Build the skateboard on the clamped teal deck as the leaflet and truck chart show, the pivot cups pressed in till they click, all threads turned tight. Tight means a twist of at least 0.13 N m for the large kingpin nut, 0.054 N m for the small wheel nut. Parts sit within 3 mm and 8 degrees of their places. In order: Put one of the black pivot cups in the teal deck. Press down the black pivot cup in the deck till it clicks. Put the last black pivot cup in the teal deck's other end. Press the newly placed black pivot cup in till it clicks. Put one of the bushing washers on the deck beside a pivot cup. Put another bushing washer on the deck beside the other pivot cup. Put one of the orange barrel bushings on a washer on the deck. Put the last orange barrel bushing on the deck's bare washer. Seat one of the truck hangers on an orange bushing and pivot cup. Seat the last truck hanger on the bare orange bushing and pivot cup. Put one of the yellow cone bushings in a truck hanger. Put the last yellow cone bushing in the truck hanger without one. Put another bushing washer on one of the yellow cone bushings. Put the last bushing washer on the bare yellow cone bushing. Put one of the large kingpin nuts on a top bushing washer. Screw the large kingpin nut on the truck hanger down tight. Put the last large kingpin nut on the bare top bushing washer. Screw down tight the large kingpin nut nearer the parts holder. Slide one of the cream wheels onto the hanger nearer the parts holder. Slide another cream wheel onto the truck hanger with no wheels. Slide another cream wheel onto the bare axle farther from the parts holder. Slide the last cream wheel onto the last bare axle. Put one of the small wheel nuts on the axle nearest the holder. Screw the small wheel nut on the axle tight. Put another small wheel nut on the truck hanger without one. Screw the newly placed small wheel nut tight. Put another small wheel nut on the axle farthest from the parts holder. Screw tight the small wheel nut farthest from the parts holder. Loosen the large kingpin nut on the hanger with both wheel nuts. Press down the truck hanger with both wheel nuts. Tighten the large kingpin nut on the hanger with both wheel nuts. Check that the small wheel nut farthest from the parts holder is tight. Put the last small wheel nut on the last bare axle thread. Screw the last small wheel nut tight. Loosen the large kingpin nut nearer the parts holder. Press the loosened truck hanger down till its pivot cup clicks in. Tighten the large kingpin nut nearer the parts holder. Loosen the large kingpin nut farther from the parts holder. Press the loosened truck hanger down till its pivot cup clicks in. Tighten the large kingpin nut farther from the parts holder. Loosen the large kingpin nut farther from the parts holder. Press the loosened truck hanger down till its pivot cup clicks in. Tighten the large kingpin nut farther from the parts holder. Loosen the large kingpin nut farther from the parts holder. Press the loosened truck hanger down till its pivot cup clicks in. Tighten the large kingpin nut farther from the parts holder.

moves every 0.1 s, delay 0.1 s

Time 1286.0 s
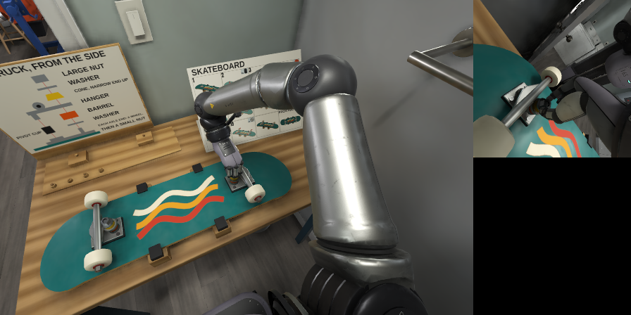C551 R499627339500600500554500416008t512525604i513552606m506537562r492534555e531544318 E475552

R499499499501449500500t502517494i503485493
R499499499501444500500r500500497
R500499499500442500500t501516495i502485494m500500497
R500499499500441499500i502484494r500500498
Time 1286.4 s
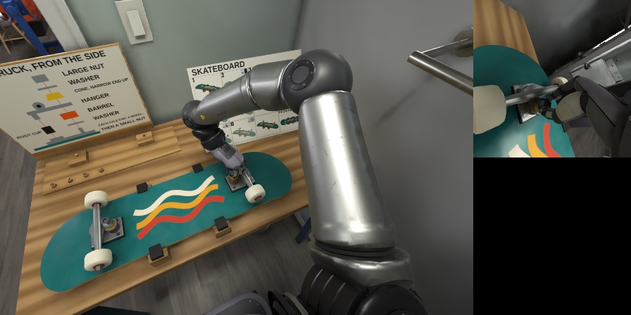C551 R499627339499600500588501453005t513526604i513551605m506537560r492534553e528541316 E475552

R500498500500441499500m500500497r500500498
R500498499500441499500m500500497r500500498
R500499499500441500500
R500499499500441500500m500500498r500500498
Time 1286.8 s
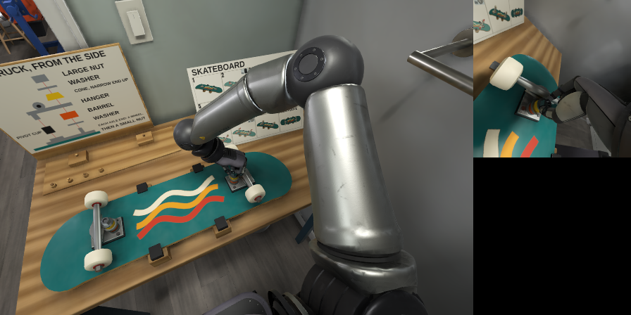C551 R499627339500600500598500519005t513526604i513551605m506537556r492534551e529536314 E475552

R500499499500441500500m500500498r500501498
R499499499500441500500
R499499499500441500500
R499499499500441500500m500501499r500501499
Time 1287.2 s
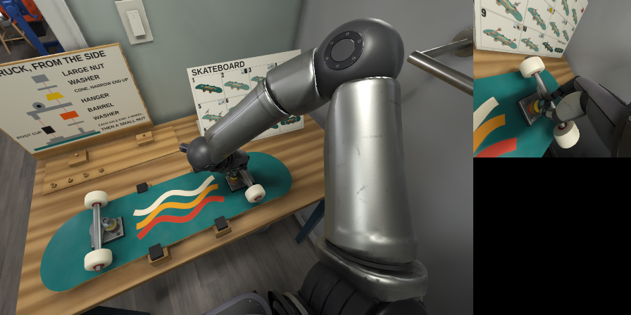C551 R499627339500600500564500577005t513526604i513550605m506537554r492535549e536530310 E475552

R499499499500441500500
R499499499500441500500
R499499499500441500500
R499499499500441501500
